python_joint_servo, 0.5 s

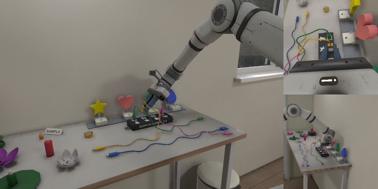R joints -3 54 74 -130 -67 58, 698 191 74, -9 70 -71, 99 14 1, 16. Torso joints 454. Camera -40 432 339, 93 -28 -25, -29 -96 -2
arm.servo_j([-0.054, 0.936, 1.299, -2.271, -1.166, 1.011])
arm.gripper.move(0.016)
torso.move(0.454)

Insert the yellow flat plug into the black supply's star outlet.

arm.servo_j([-0.056, 0.949, 1.324, -2.257, -1.140, 0.981])
arm.gripper.move(0.000)
